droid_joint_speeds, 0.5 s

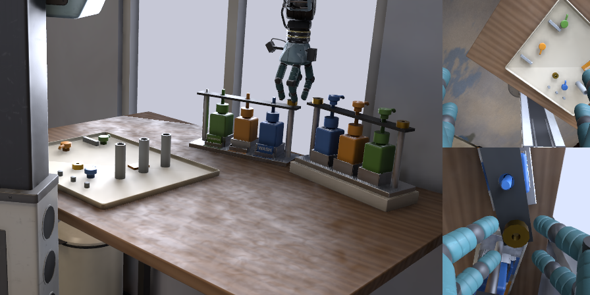R joints 84 63 -109 58 -79 68 -154, 500 -528 177, 0 0 -100, 84 -54 0, 30, tips 19 -23 131, 19 23 131, -19 23 131, -19 -23 131. L joints 114 38 -95 95 -71 98 -33, 472 144 452, 0 0 -100, 0 -100 0, 112, tips 19 66 131, 19 -66 131, -19 -66 131, -19 66 131. Torso joints 842. Base. Camera -1075 -464 478, 96 7 -28, 9 -99 6

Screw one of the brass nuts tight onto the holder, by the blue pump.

[-0.04, -0.02, 0.01, -0.04, 0.01, -0.01, -0.11, 0.73, 0.000, 0.000, 0.000, 0.000, 0.000, 0.000, 0.000, 0.000, 0.000, 0.000, 0.000, 0.000, 0.00, 0.00, 0.00, 0.00, 0.00, 0.00, 0.00, 0.00, 0.000, 0.000, 0.000, 0.000, 0.000, 0.000, 0.000, 0.000, 0.000, 0.000, 0.000, 0.000, 0.000, 0.000, 0.000, 0.000]
